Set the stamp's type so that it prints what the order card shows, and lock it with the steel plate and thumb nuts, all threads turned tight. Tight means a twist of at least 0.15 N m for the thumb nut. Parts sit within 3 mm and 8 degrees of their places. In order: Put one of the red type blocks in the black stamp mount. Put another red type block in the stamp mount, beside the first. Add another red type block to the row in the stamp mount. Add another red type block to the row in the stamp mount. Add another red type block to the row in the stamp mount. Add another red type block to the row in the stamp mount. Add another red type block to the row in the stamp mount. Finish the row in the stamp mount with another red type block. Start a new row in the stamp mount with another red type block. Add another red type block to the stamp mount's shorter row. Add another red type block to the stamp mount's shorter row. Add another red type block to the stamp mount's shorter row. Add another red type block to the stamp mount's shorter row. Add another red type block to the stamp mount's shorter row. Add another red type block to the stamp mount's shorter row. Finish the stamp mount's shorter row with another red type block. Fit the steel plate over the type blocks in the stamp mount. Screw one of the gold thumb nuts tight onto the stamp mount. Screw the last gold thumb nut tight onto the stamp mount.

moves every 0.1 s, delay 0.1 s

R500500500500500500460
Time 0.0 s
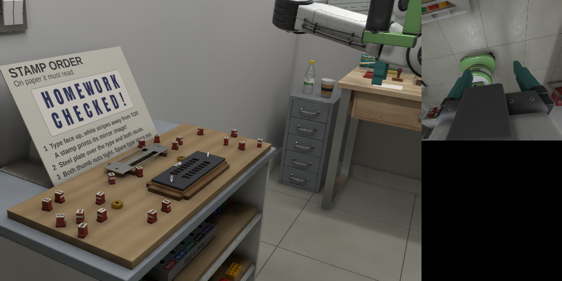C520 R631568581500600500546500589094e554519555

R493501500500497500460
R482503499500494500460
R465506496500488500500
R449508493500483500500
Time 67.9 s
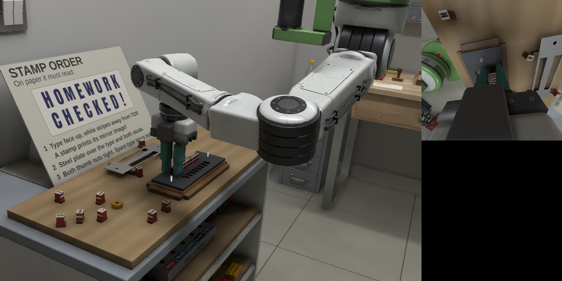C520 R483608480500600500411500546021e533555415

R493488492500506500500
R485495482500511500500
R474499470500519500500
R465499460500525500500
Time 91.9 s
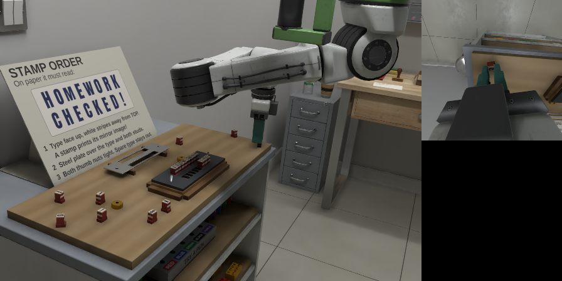C520 R539613551500600500480500402013e493555483

hold
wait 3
R500488500
R499477499500499500500
R492473493500494500500
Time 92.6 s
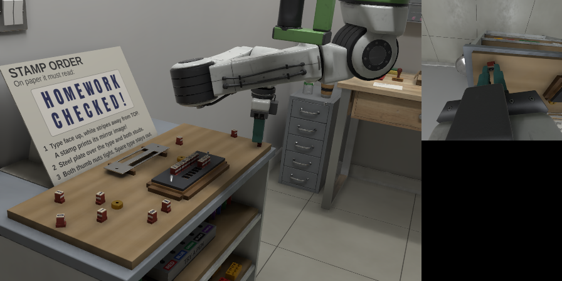C520 R539611551500600500480500402013e493554483

R483475485500488500500
R472482473500481500500
R463490462499474500500e513493440
R461496453499471500500e521496430
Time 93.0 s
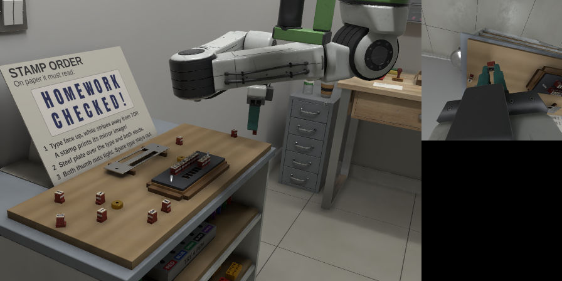C520 R530600543500600500501500400013e495548465

R464499448500471500500e529496430
R470500446500471500500
R474500445500470500500
R476500446500470500500
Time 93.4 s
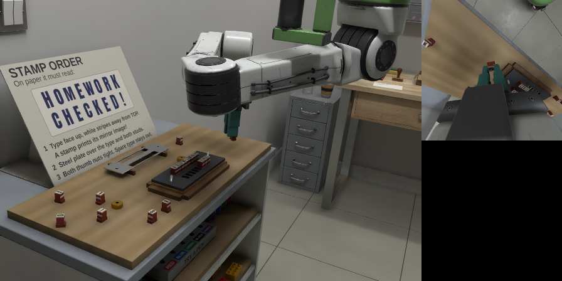C520 R515600521500600500544500410013e509548436

R476500447499471500500
R474499448499471500500e541496460
R471500451499472500500e537496467
R475502461500477500500e528500479
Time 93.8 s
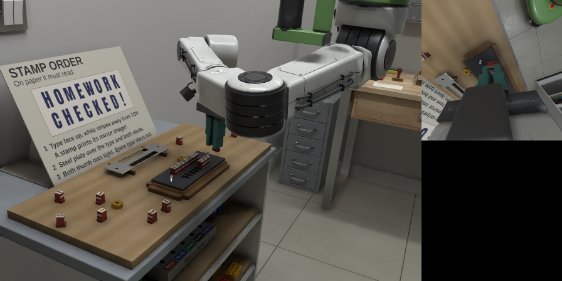C520 R503600499500600500578500437013e526547418

R483504474500484501500e518501488
R491503487499492501500
hold
R500500500
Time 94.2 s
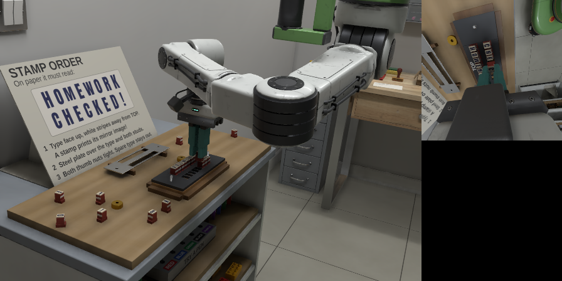C520 R497601490500600500589500454013e531548415

hold
R501500500
R500505500
R500511500
R500513500
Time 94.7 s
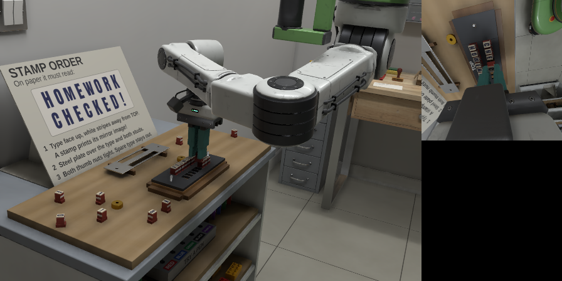C520 R497603489500600500589500454013e531549415

R500511500
R500509500
R500507500
R501504500
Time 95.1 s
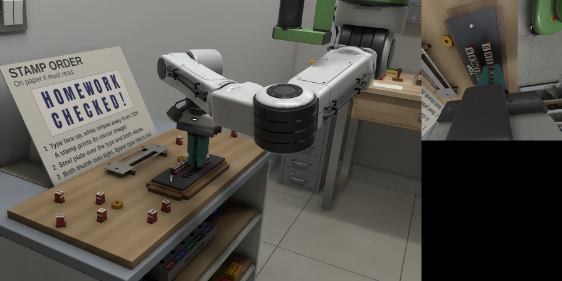C520 R497607489500600500589500454013e531551415

hold
hold
R500500500500500500510
R500500500500500500508
hold
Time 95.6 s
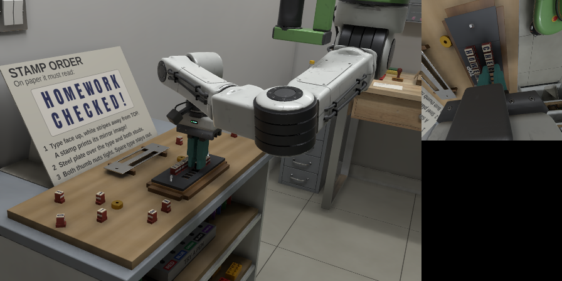C520 R497608489499600500589500454013e532552415

hold
R500498500
R500491500
R500484502
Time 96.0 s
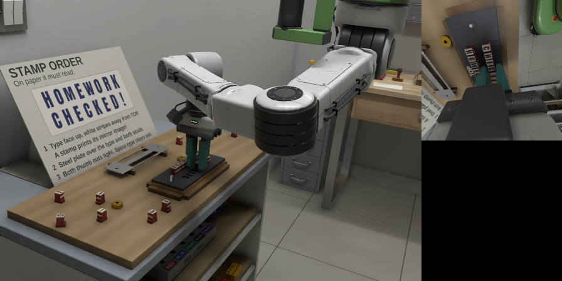C520 R497607489500600500589500454021e532551415

R501488512500501500500
R501496525500502499500
R503499543500503499500
R507500558500504500500e455504540
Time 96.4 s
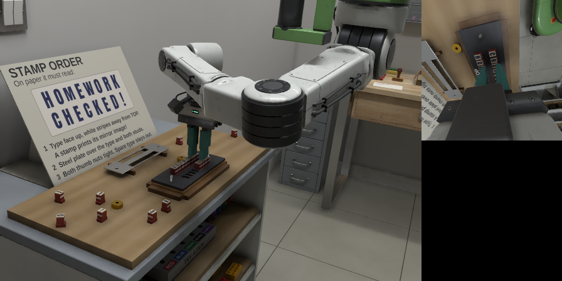C520 R497604497500600500588500452021e527550418

R513500565500505500500e452503550
R518500565500505500500e456504553
R523500562501505500500e462504557
R527500560501505500500
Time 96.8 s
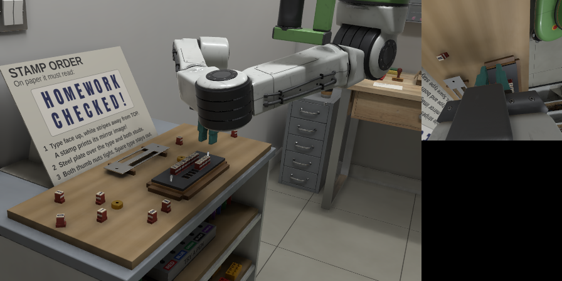C520 R504604524500600500584500446021e508552439

R527499558500505500500
R526499558500505500500
R523500560501505500500
R520501559501505500500e487500566
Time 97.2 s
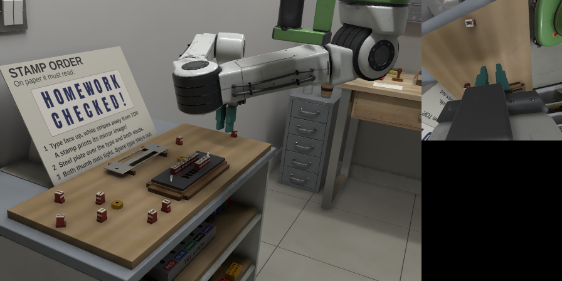C520 R517604552500600500579500439021e494554473

R514504547500504500500
R509506532500503500500
R505505516
R502502506
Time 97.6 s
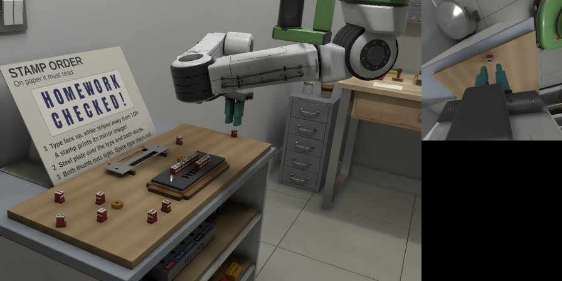C520 R522606567500600499577499436021e493554490

hold
hold
R500507499501502500500
R500515499501503501500
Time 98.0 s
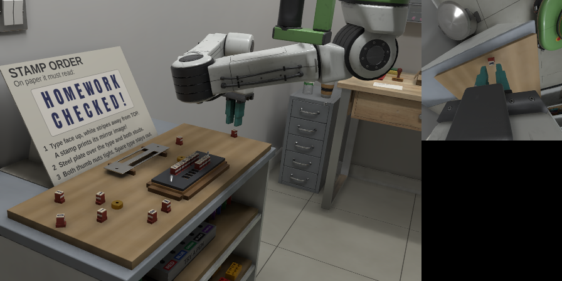C520 R522606567500600500576500436021e493555490

R500517499
R500513500500501500500
R499507500
R500502500
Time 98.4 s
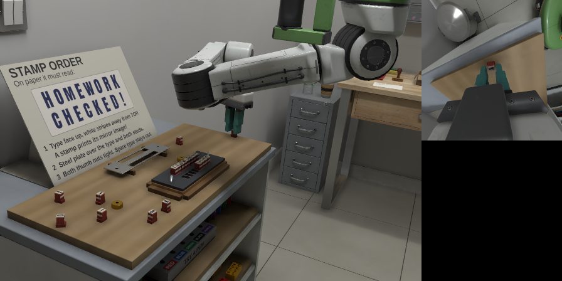C520 R522612567500600500575500433021e494558489

hold
R501499500500500500479
hold
hold
R500500500
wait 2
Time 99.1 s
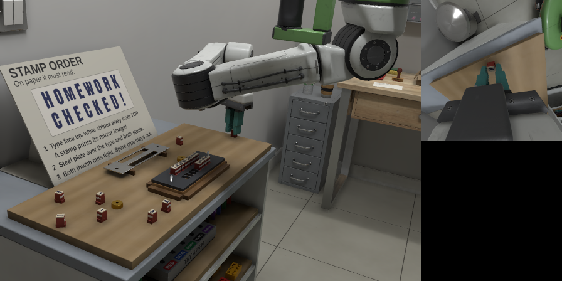C520 R522612567500600500575500433013e494558489

hold
hold
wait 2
R500488500
R499477498
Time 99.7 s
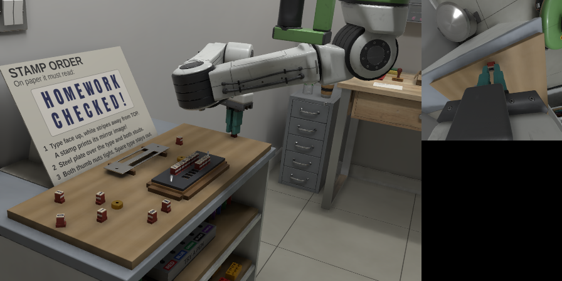C520 R522612567500600500575500433013e494558489

R497472490500499500500e496483491
R494475478500498500500e498485479
R489482463500497500500e502490461
R484490452500496500500e507494445
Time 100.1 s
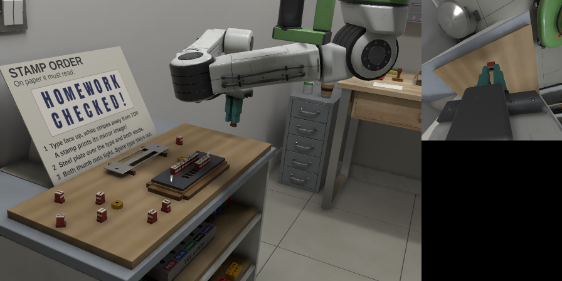C520 R519601558499600501576501435013e493552480

R480496448499495499500
R476499449499495500500
R473500450499495500500
R473499449500495500500
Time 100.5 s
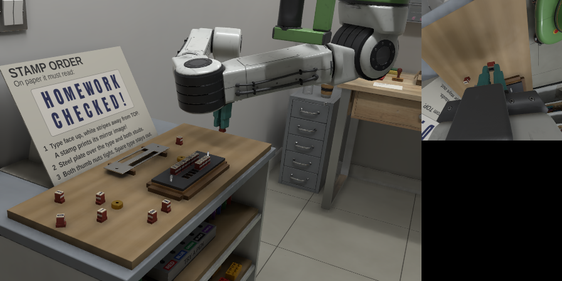C520 R510600539500600500580500440013e497551461

R475499446500495500500e529495446
R478500444500495500500e533494447
R482500442500495500500
R487500442499495500500
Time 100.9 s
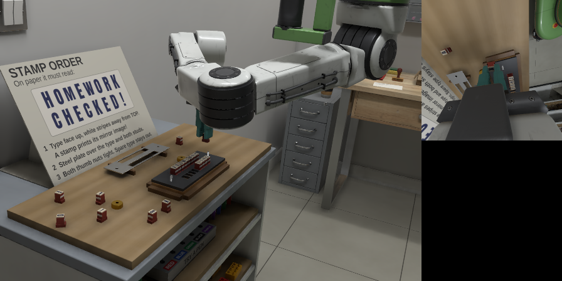C520 R498600513500600501585500447013e513550432

R492499442499495500500
R495500444500495500500
R498502456500496500500e536497471
R500504470
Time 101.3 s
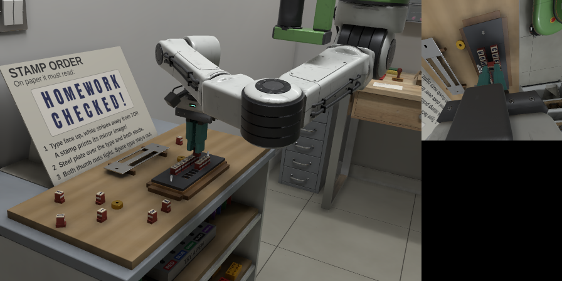C520 R495600490500600501588500453013e530550415

R501503485499499500500
hold
hold
hold
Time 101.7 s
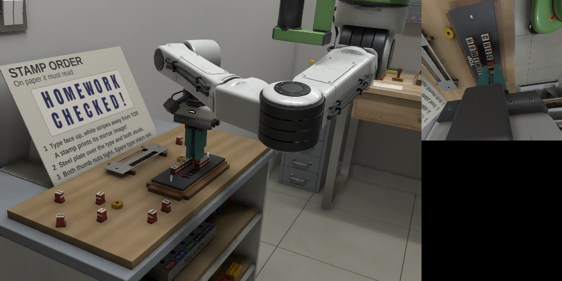C520 R495601486500600500589500454013e533549413

R499505500
R499511500
R500513500
R500511500
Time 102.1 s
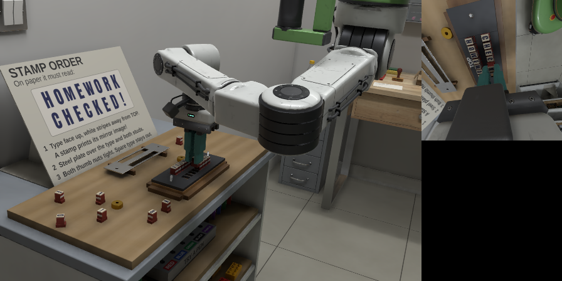C520 R495605486500600500589500454013e533551413

R500509500
R500507500
R500504500
hold
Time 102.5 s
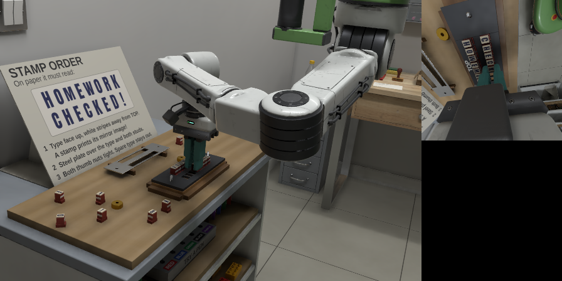C520 R495608486500600500589500454013e534553414

hold
R500500500500500500510
R500500500500500500508
hold
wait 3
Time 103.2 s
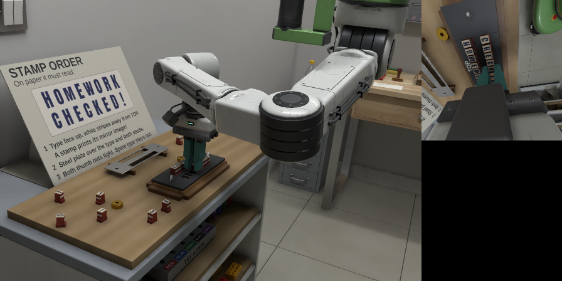C520 R495608486500600500589500454019e534553414

R500498500
R500491500
R499485499
R490488494
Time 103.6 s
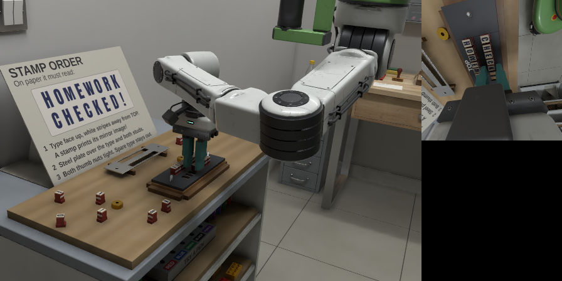C520 R495606486500600500589500454021e533552413

R479495488500499500500
R464499480500497500500
R452500474500496501500e493493503
R447500470500497501500e490492505
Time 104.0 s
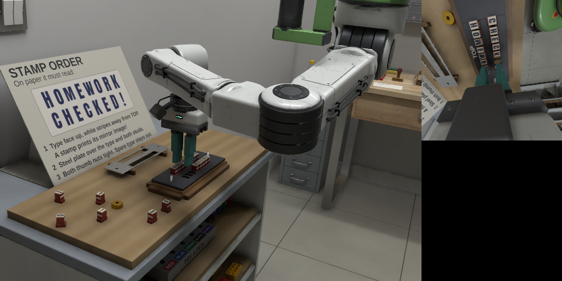C520 R483603480500600500590500457021e532549414

R446500470500497500500e486493508
R446500470500496500500e483494511
R446500470500496501500e480494514
R446499469499497501500e477492517
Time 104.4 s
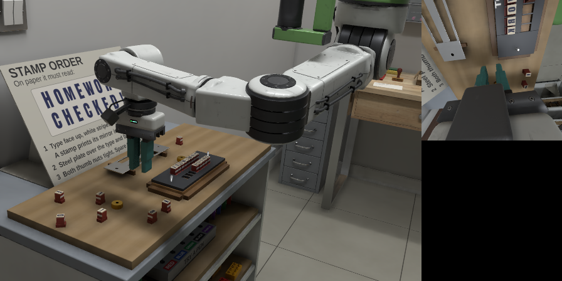C520 R460604468501600501592499461021e525547419

R445500469499497501500
R445500470500497501500
R447500471500497501500e471500531
R458503477499497501500e474502530
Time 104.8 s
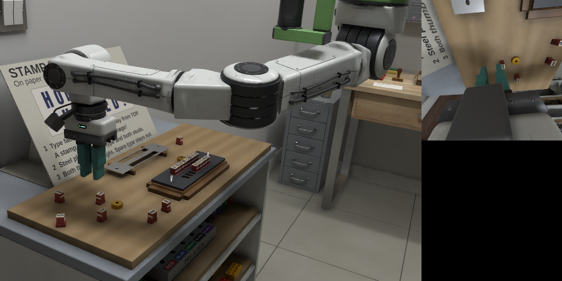C520 R437603456501600501594499466021e513545430

R472507484
R485505492
R494502497
R499500500
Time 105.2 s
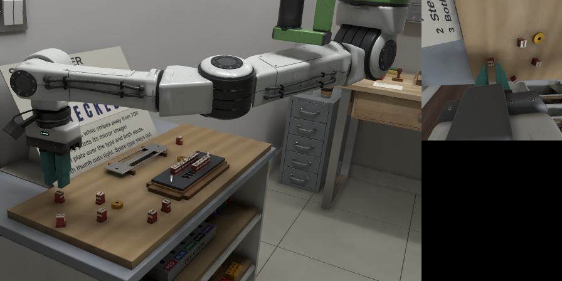C520 R426605450501600500595499468021e507545437

hold
R500501500
R500508500
R501515500
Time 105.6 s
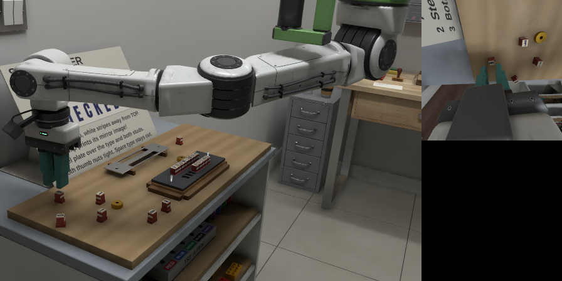C520 R426606450500600500595500468021e508545437

R501516500
R500513500
R500507500
hold
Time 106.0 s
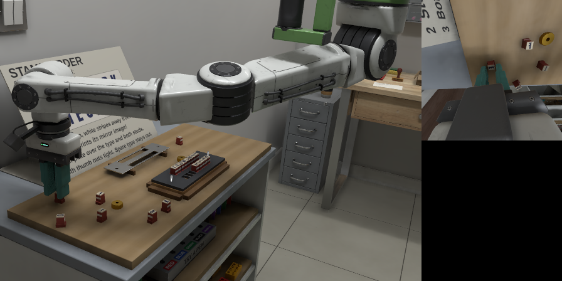C520 R426612450500600500595500468021e508549438

hold
R500500500500500500479
hold
hold
hold
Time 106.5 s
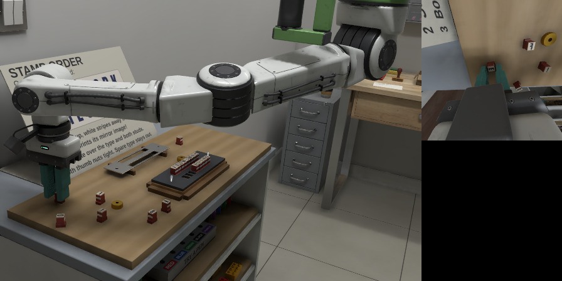C520 R426613450500600500595500468017e508549438

hold
hold
hold
hold
R500488500
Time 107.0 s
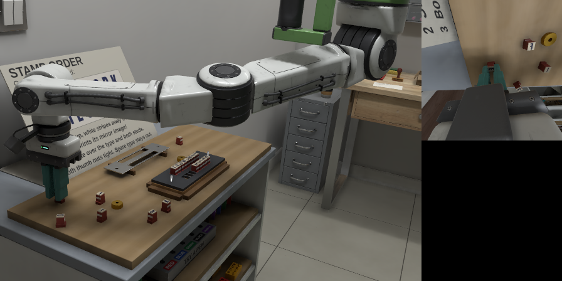C520 R426613450500600500595500468013e508549438

R502476501
R510471505
R521475511500501500500e515491479
R536482518500503500500e525498471
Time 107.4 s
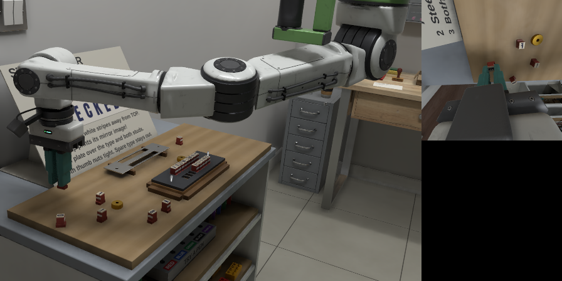C520 R430602452499600500594500467013e511545433

R547490525500503500500e528503470
R553496528501503499500e529508473
R554500528501504499500e527510478
R554501528501504499500e524509482
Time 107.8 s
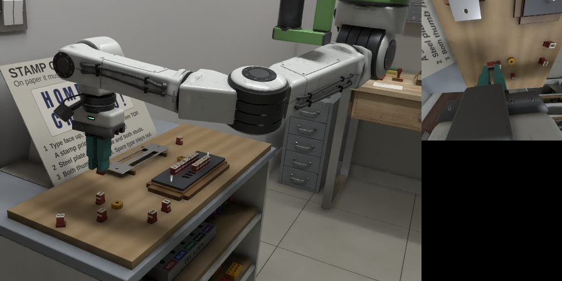C520 R451600462499600500593501462013e523548420

R554500529500503499500
R554500529500503499500
R554500528501503499500
R553501528501503499500
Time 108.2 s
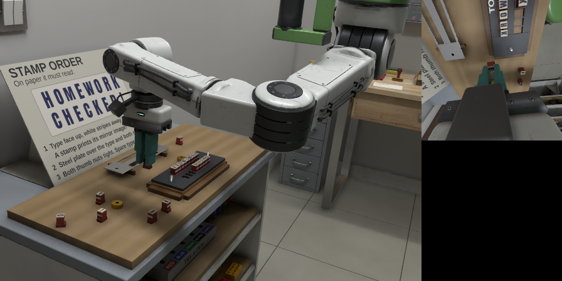C520 R474600474498600500591501458013e532551415

R551501527500503499500e510497493
R542503522500503499500e505488495
R530504515e503492497
R515503509501501499500
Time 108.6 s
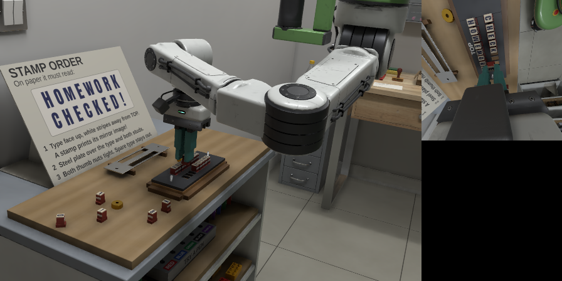C520 R492601482499600500589501455013e535550412

R505501503
hold
hold
R500506500
R500512500
